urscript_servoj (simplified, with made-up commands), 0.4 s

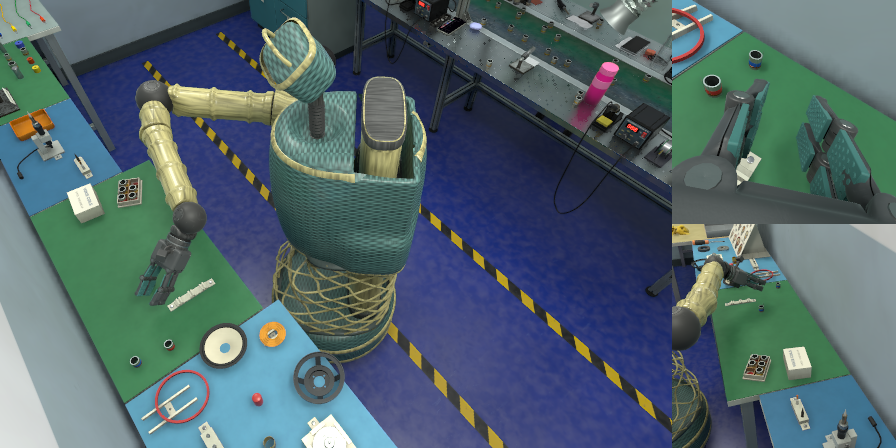R joints 98 0 89 121 41 62 76, 471 413 895, 41 73 -55, 88 -48 1, 41. Torso joints 444. Camera -46 938 1987, 3 -58 -81, -100 -5 1
servoj([1.7043, 0.0030, 1.5497, 2.1071, 0.7229, 1.0831, 1.3217])
rq_move(163)
set_torso([0.444])

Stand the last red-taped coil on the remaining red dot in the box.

servoj([1.7127, -0.1996, 1.5619, 1.9718, 0.7234, 1.1512, 1.3700])
